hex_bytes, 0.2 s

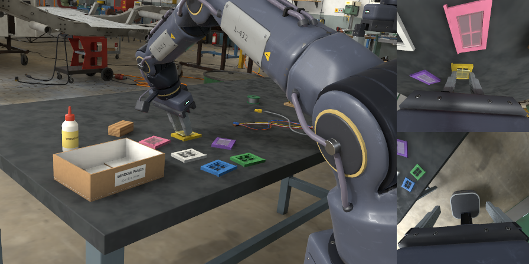R 367 90 778, 0 100 0, 100 0 6, 110. L -18 302 1006, 31 86 42, -73 -7 68, 29. Camera 328, 2 29 96, 100 -8 0

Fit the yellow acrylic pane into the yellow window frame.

8008008008008008000008037EB80281A7F87EFC08
